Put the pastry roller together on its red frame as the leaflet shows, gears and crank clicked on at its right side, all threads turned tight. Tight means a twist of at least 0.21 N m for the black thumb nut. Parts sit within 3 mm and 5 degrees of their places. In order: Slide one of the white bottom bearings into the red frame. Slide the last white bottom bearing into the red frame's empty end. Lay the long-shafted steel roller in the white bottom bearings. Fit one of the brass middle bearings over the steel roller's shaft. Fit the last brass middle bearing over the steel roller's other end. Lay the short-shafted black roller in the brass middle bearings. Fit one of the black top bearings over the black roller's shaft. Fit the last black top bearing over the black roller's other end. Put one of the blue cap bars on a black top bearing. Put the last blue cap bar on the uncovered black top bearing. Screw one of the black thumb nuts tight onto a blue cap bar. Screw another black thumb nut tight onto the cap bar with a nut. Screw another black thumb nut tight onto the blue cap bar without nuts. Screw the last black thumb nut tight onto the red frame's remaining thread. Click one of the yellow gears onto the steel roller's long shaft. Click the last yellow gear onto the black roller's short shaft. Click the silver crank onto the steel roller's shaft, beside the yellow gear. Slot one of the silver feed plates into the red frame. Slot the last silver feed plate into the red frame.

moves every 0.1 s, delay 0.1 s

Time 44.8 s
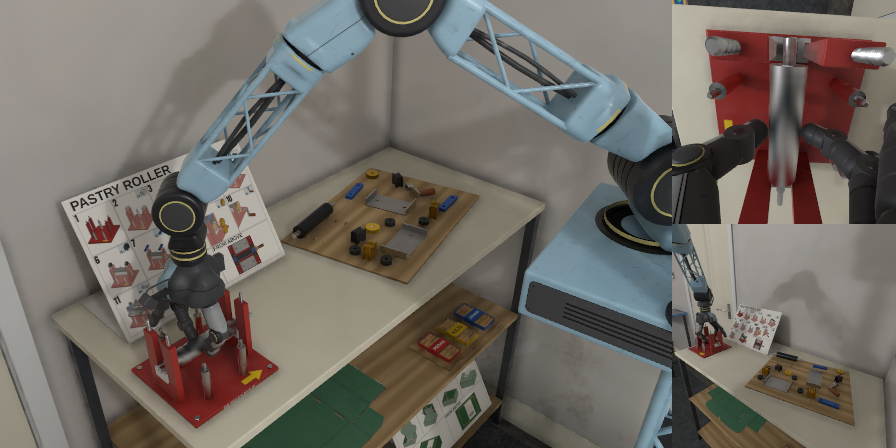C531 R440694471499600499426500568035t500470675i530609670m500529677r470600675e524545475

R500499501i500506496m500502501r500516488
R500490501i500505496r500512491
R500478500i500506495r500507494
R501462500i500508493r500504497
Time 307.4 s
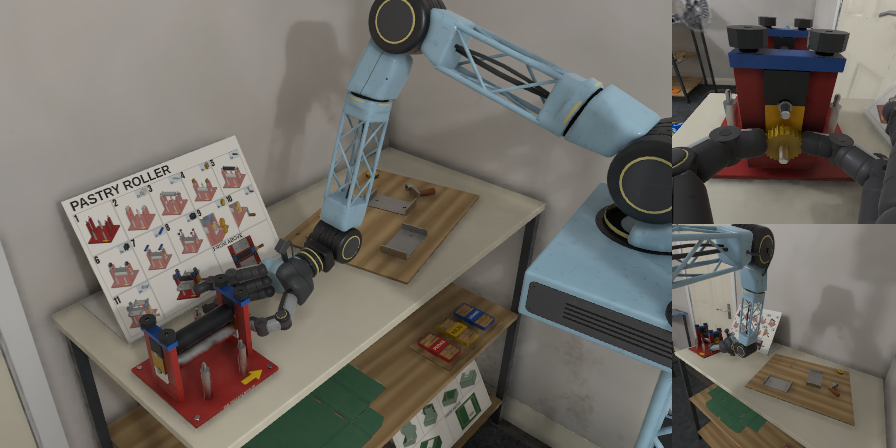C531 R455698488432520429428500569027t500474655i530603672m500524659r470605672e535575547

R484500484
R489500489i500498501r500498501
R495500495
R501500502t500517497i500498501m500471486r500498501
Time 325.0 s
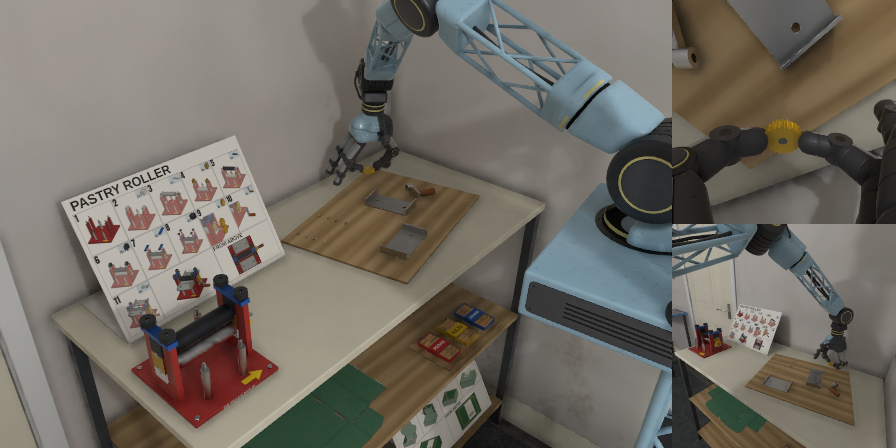C531 R522699647496600505404497471027t500473658i530597676m500523660r470600675e545564552

R481490438483512495500e487492479
R483490438482512496500e491492482
R482490437482512497500e494490485
R482490437482513498500e496490487
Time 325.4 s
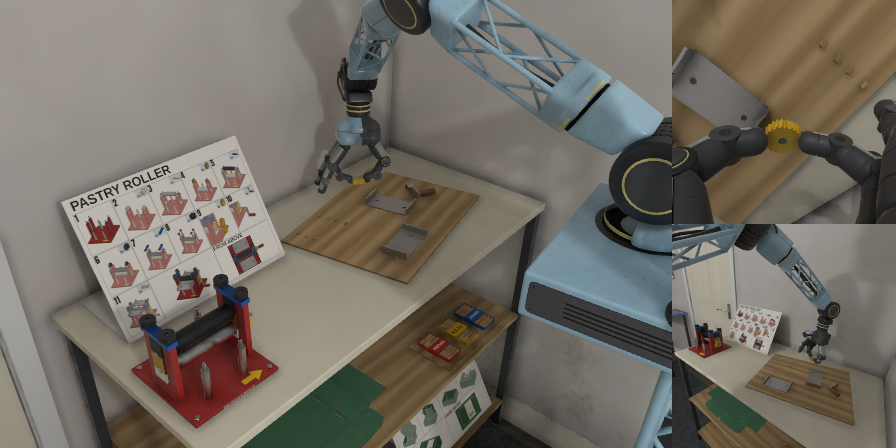C531 R515694621500598482401498489027t500473658i530597676m500523660r470600675e539561543

R482490437481513499500e498490490
R482491437481512500500e500489491
R482491437481512500500e503487492
R483491437482512501500
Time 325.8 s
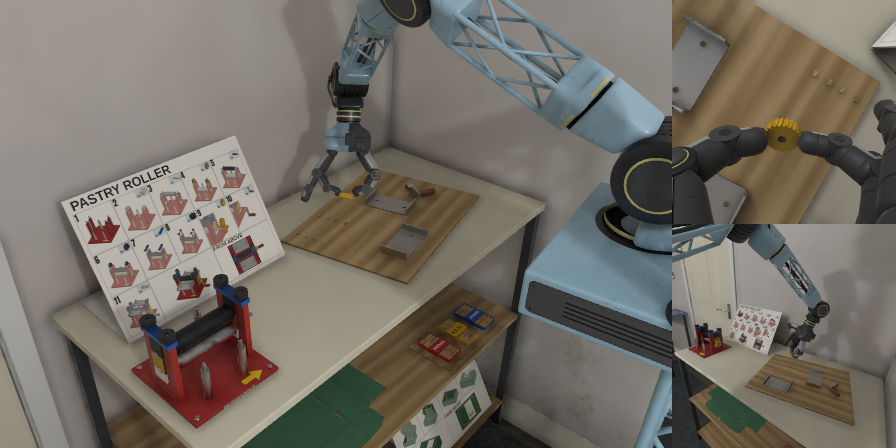C531 R506690595495591459400498507027t500473658i530597676m500523660r470600675e538556537

R483491437482513502500
R483490437482513503500
R483491437482512504500
R482491437482512505500e509486498
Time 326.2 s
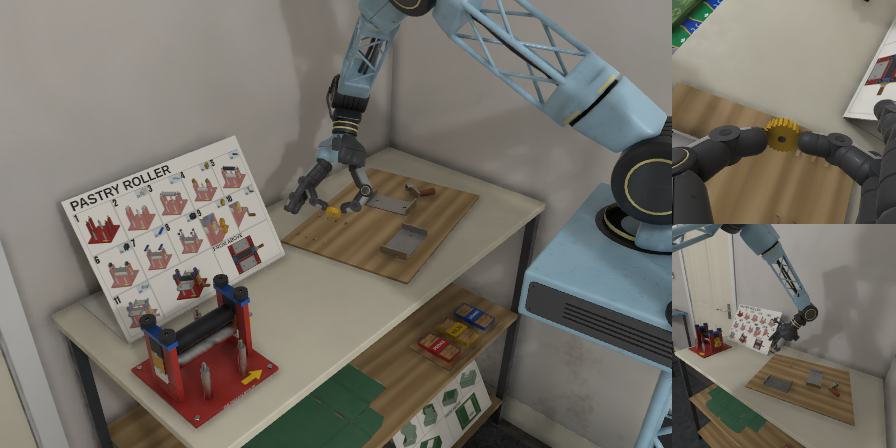C531 R499686568483578440403499526027t500473658i530597676m500523660r470600675e539551533

R481494437482513506500
R480496437483513507500
R477500437483513507500
R474503438483513508500
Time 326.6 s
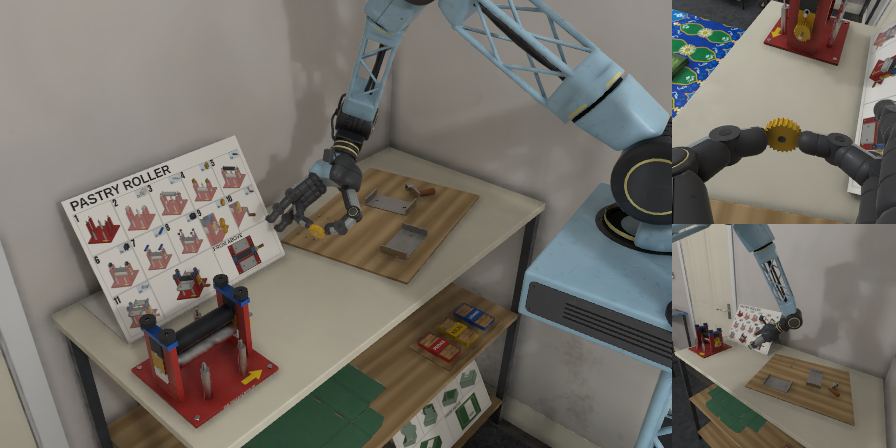C531 R490683541465560428410499543027t500473658i530597676m500523660r470600675e541546532

R471507441484513509500
R469511442485513509500
R467514443486512510500
R466514444487512510500
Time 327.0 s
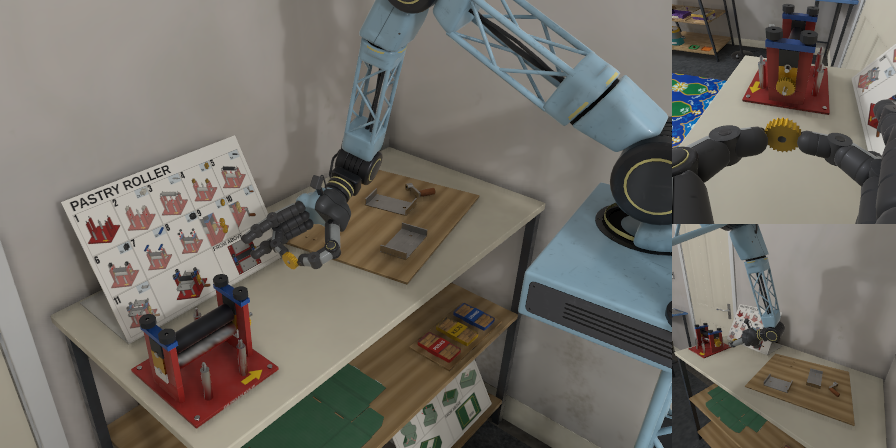C531 R477685517446539425419500558027t500473658i530597676m500523660r470600675e538550533

R468512450489511508500
R471509457492508506500
R478506469496505504500
R485503481
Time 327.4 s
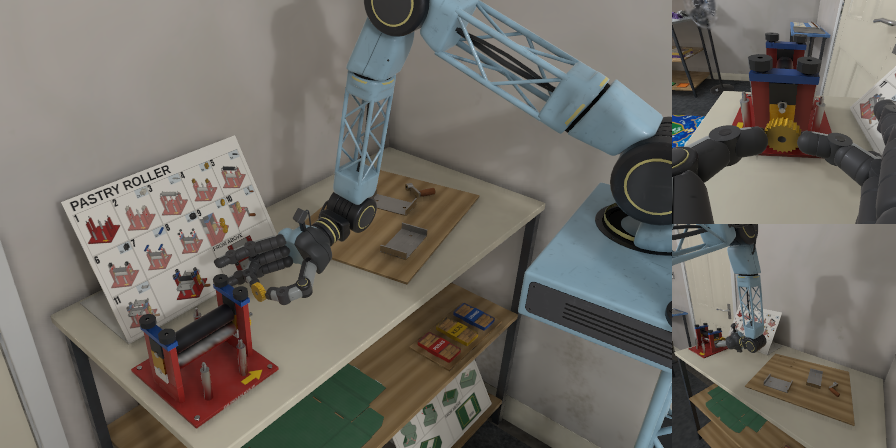C531 R463689497434522428426500568027t500473658i530597676m500523660r470600675e532561533

R493501491
R497501497t500517490i500499500m500476487
Rt500513492i500497501m500481491r500498501
Rt500510494i500496502m500487494r500497501
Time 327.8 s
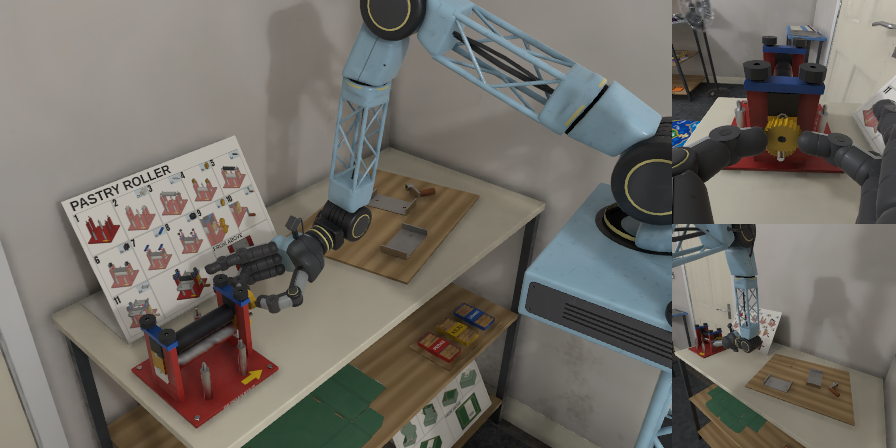C531 R460689494433522429427500569027t500473658i530596676m500523660r470600675e530562532

R500501500499499501500t500508495m500489495r500498501
R498501498499495501500i500498500
R496502497498492501500i500500499r500499500
R495501495499492501500r500500499
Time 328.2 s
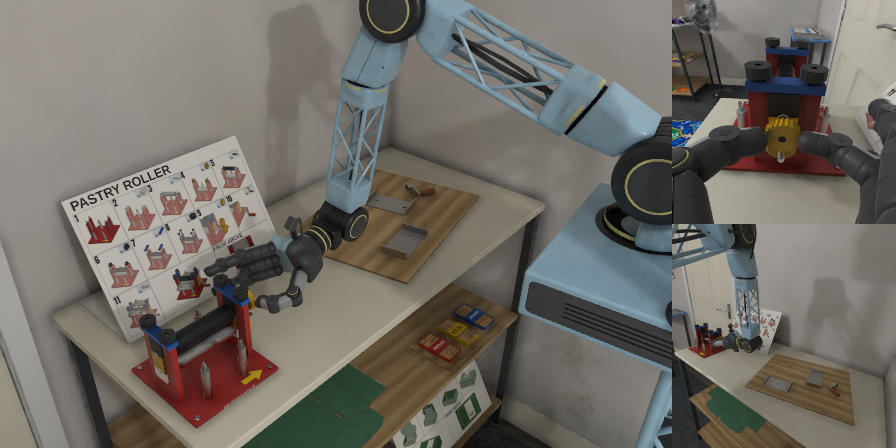C531 R460689493436520426424500565027t500473658i530592677m500523660r470598676e530564532

R496502495499495501500
R496501495499497501500i500501500r500498500
R495501495t500509495i500501500m500487494
Rt500511495m500484493r500498501
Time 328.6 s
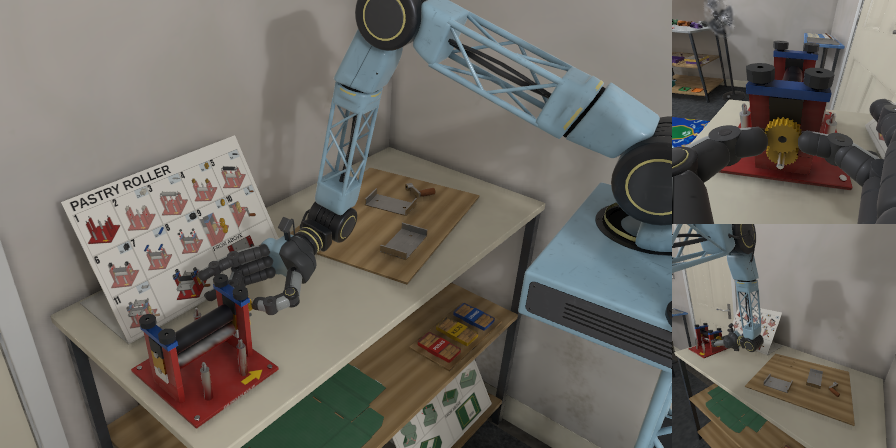C531 R458690491441518421420500560028t500473658i530594676m500523660r470596676e528567532

R497500496t500513494m500482492
Rt500515493m500479491
Rt500517492m500477489
R498500497t500518491m500474487
R500500499
R502499501
R499499499t500518490m500474486
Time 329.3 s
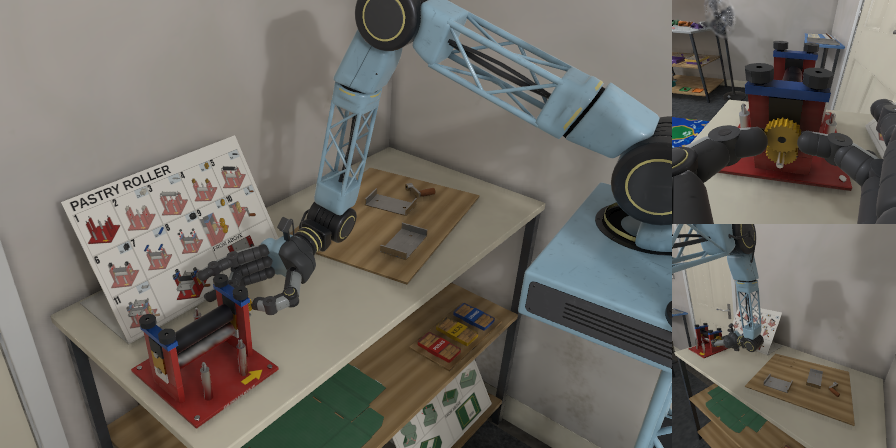C531 R458689492441518421420500560027t500472658i530594676m500523660r470595676e528567532

R496500496t500516491m500476487r500499500
R497501496t500513493i500497501m500481490r500497501
R499501498t500510495i500495502m500487494r500495502
Rt500508496i500497501m500489495r500498501
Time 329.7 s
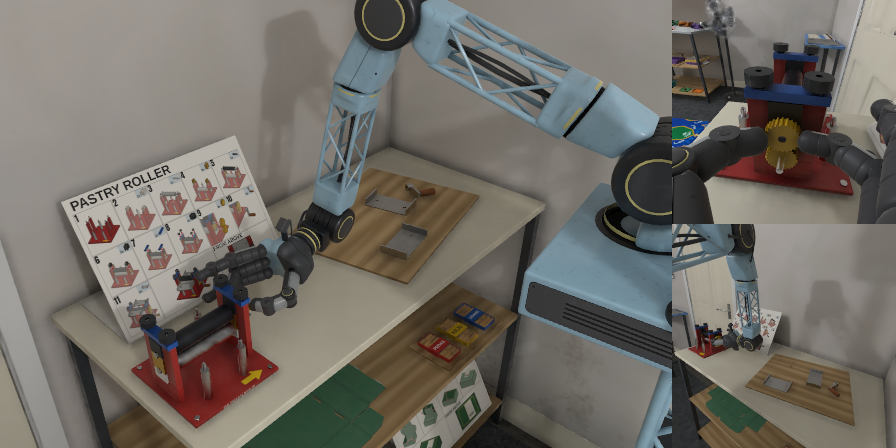C531 R457689490441518421420500560027t500473658i530594677m500523660r470593676e528566531

Ri500501500r500501500
R499501499t500510495i500503499m500486494
R496501495t500511494m500485492r500502499
R492501491t500513494m500482492
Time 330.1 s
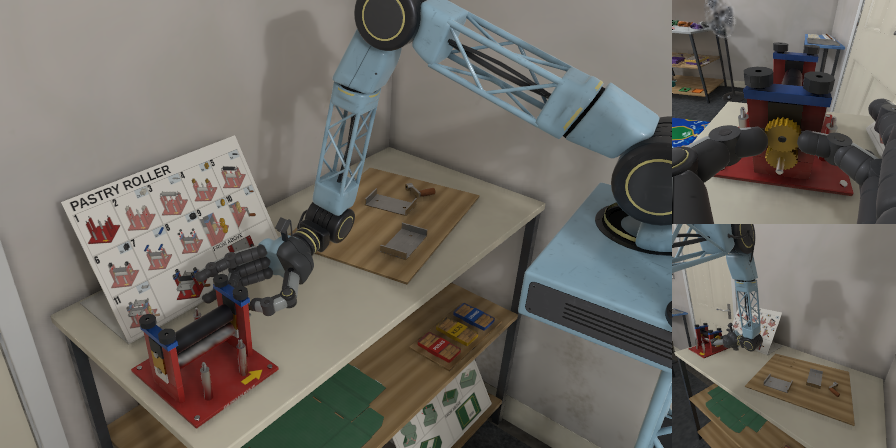C531 R457689490441518421420500560027t500473658i530593677m500523660r470593677e528566531

R490501489
R488501487t500516493i500501499m500479491r500501500
R489501487t500517493m500475487
R490501487t500520492m500472485r500501500
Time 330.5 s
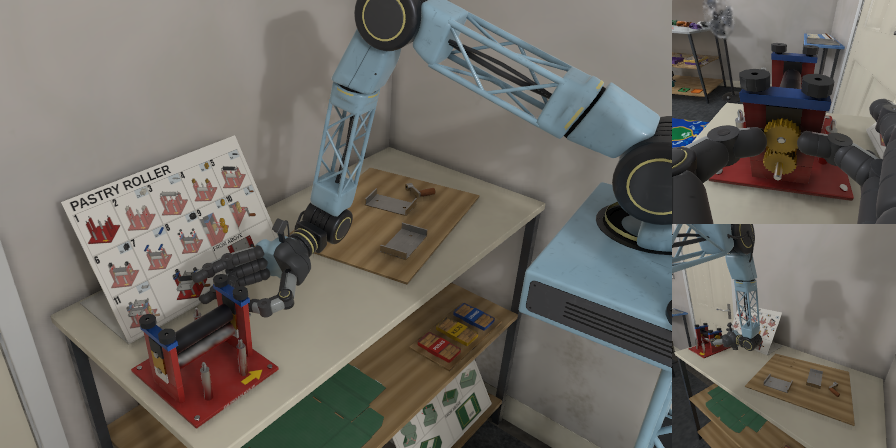C531 R456689489441518422420500560028t500472657i530594677m500523659r470594676e528567530

R490501487t500522490m500469482
Rt500524489m500466480
R491501488t500525488m500465478
R495501493
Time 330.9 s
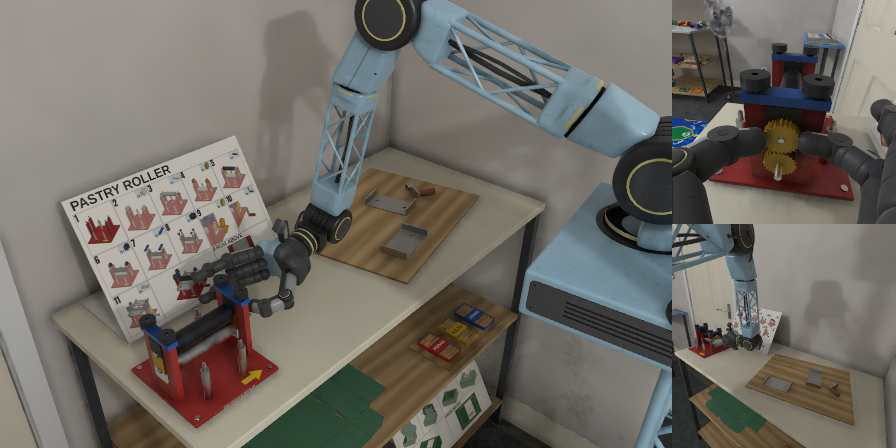C531 R456689489441518421420500560028t500472657i530594676m500523659r470595676e528566530

R500501499
R503501503
R505501505
R505501505t500524486m500464476
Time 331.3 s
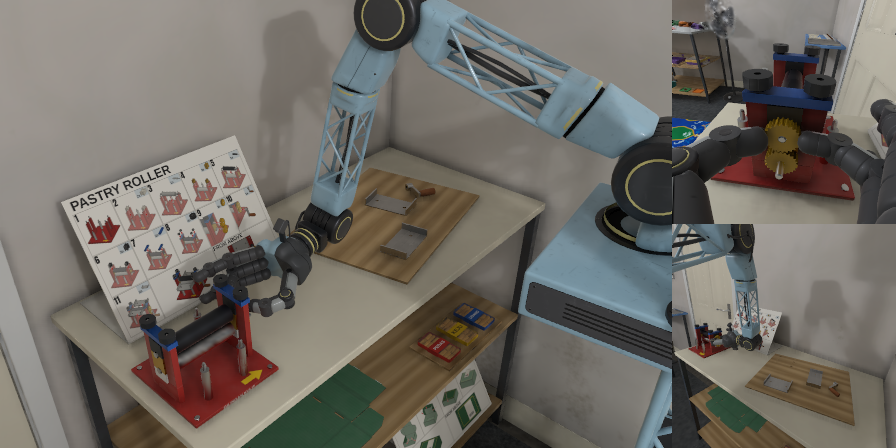C531 R457689489441518421420500560027t500473659i530594676m500523660r470595676e528566531

R503501504500501500500t500522487m500466478r500499500
Ri500499501
hold
Rt500518490i500499500m500472483
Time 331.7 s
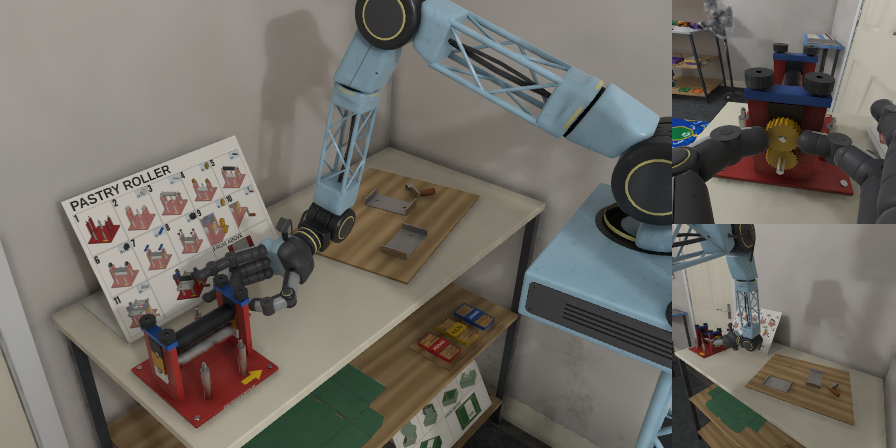C531 R458689490441518422420500560027t500473659i530594676m500523661r470594677e528566531

R499502501t500506497i500500499m500489495
R498502499t500499500i500501499m500501500
R498501498
Rt500499500m500502500
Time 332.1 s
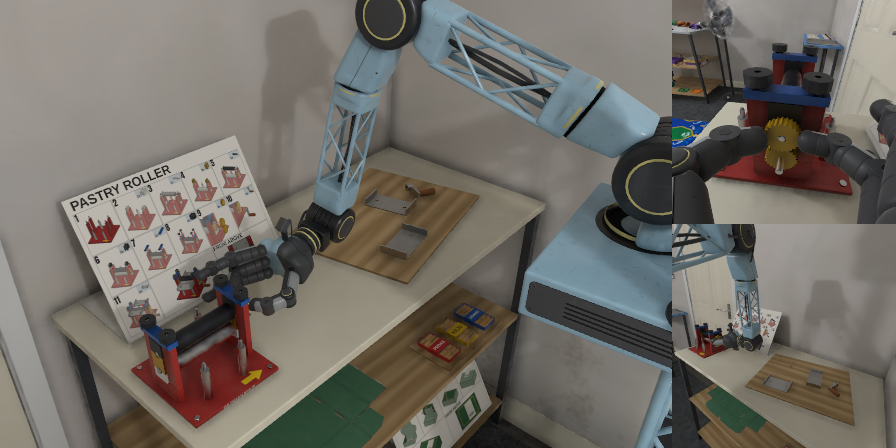C531 R457689490441518422420500560028t500472659i530594676m500523661r470594676e528566531

Rt500499500
R500501499t500496500m500504500
Rt500496500
Rt500497500i500506498m500502500r500506497
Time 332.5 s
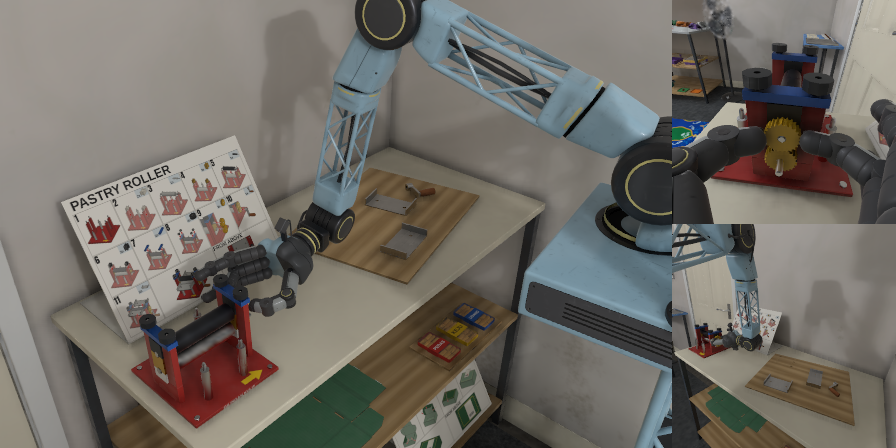C531 R457689490440518422420500561032t500470659i530594676m500526661r470594676e528566531

R500501499t500500499i500514493r500516492
Rt500502499i500521488r500517491
Ri500519488m500499499r500519488
Ri500516489r500516489
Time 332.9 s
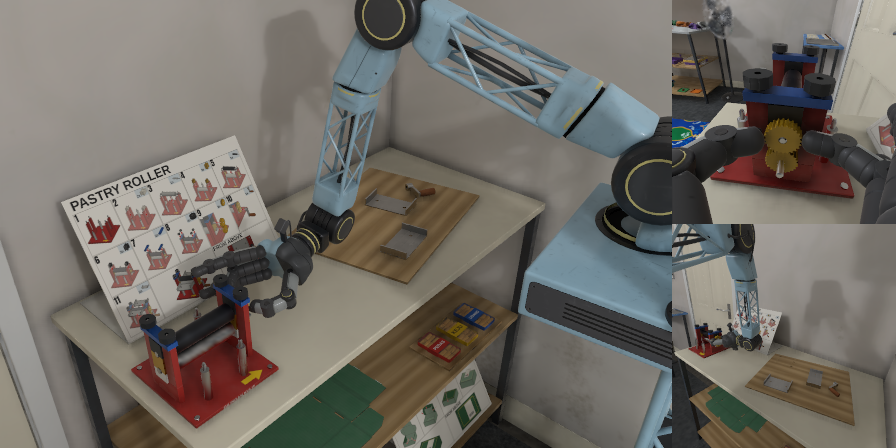C531 R457689490440518422420500561034t500470658i530611667m500527661r470609669e528566531

Ri500509492r500512491
Ri500506495r500507494
R504500504500499500500
R510499511
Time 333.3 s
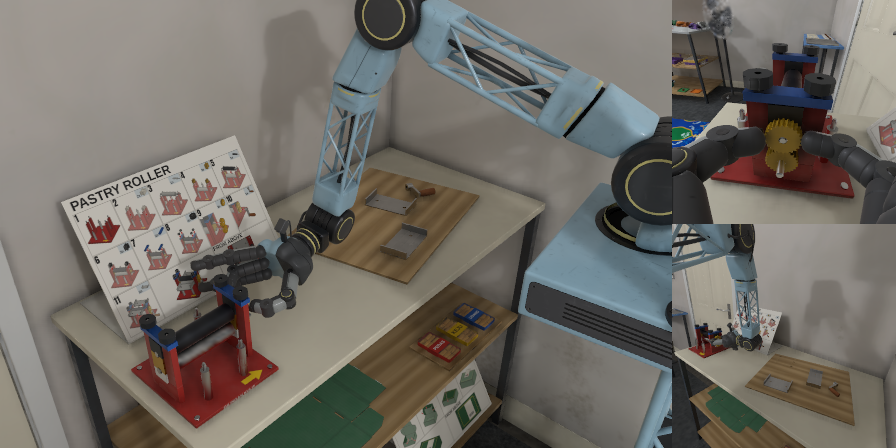C531 R457689490441518422420500560033t500471658i530624657m500527660r470623659e528566531

R518498523502496499500
R525499534505490497500t500504499i500498501m500494498r500502498e507489503
R529500544509482495500t500501500i500499500m500499500r500504496
R532502549512475494500t500503499i500499500m500495499r500503497
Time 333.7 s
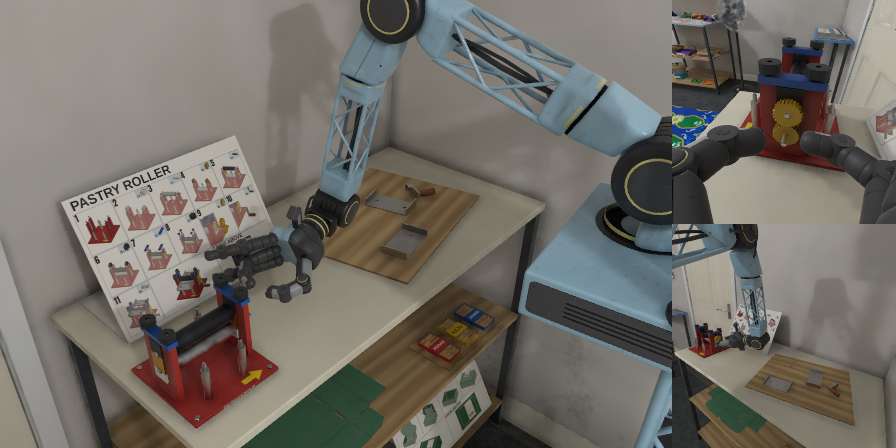C531 R466688500449524417415499553029t500472657i530623658m500524659r470620661e531564533

R534503554514472494500t500500501i500502498m500501501r500505496
R536504556515471496500i500502499
R536504555516470497500
R536504554517470498500r500504496
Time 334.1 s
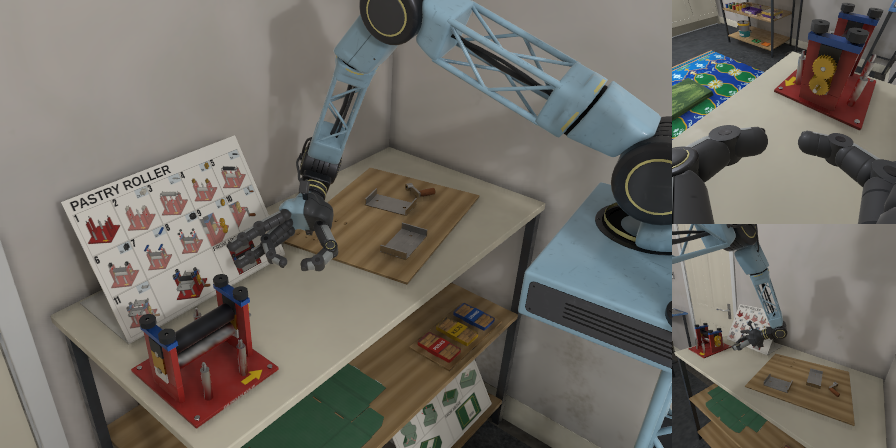C531 R481689522485543411401499516028t500473658i530626656m500524660r470622659e531563533

R535503554517470500500m500501500r500503497
R536503554516470502500
R537504553516470503500e499495493
R537504552516470505500e496493486
